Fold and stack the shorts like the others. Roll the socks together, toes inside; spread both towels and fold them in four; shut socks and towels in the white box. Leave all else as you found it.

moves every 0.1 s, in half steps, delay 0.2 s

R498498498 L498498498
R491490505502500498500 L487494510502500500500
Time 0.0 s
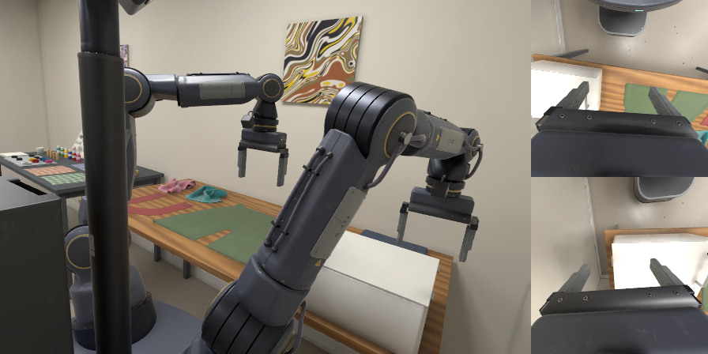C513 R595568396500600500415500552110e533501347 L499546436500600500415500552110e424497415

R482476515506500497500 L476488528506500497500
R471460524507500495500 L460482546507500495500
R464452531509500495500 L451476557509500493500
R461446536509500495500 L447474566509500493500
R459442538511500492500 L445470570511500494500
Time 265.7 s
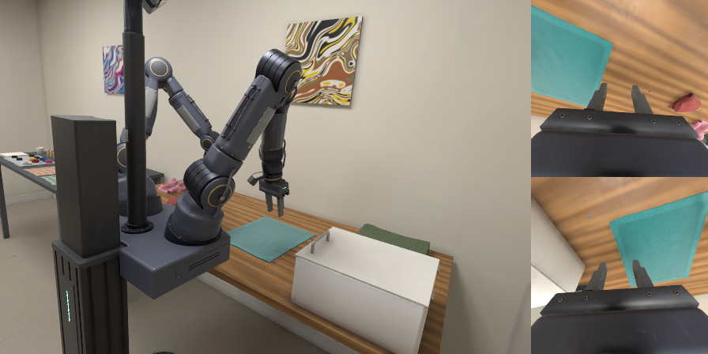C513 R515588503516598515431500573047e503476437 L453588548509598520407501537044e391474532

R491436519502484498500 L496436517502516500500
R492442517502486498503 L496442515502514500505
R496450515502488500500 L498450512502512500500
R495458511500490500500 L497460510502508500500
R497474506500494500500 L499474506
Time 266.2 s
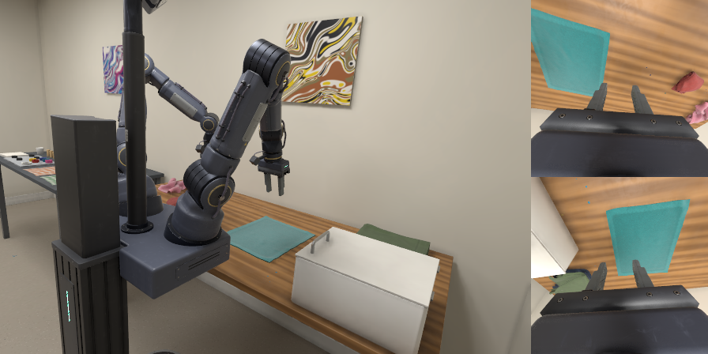C513 R514572509515597519422500562047e497474431 L452571552512597520413500549044e379472528

hold
hold
hold
L498498498
hold
hold
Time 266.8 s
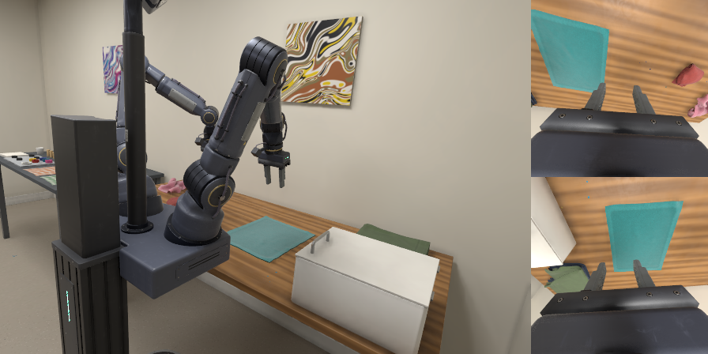C513 R513567510514597519420500559050e496473430 L452567554512597520414500552049e378472527

hold
B500502501
B501508503
B503517506
B505526510
B506534513
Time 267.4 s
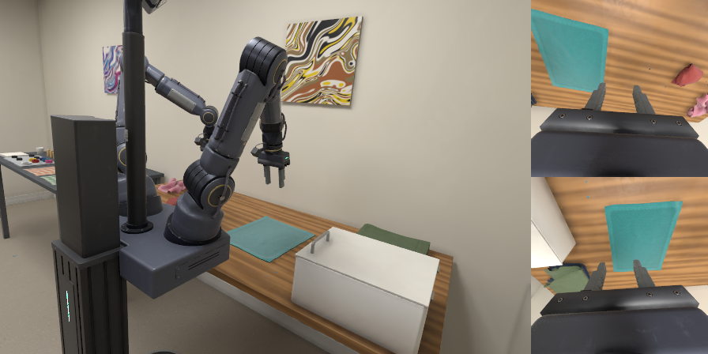C513 R512567512514597520419500559050e494473433 L450567555512597521414500551049e375472529

B507542516
R498498498 B508550519
B509556522
B510561524
B511566525
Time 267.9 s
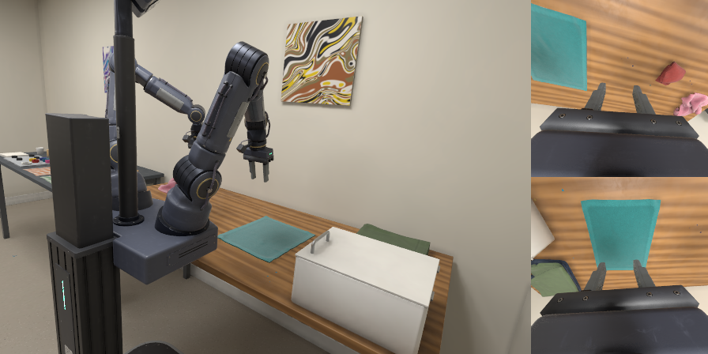C513 R493567532513597520416500554050e478473454 L429567572511597521411500546049e354472542

B511569526
B511571527
B511574529
B511573528
B511572528
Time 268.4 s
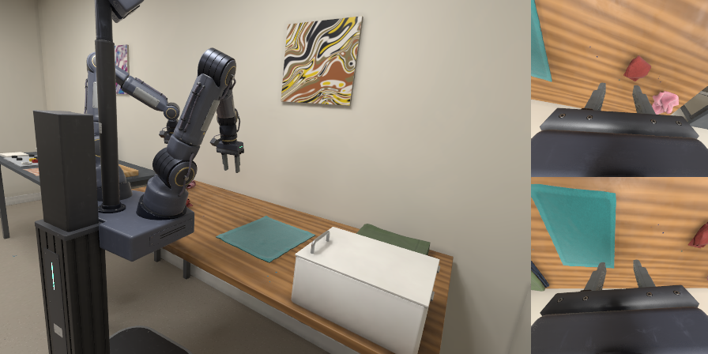C513 R460567564511597521411500546050e452473485 L393567597509597522407500538049e320472561

B511568526
B510565525
B509558523
B509554521
B508548518
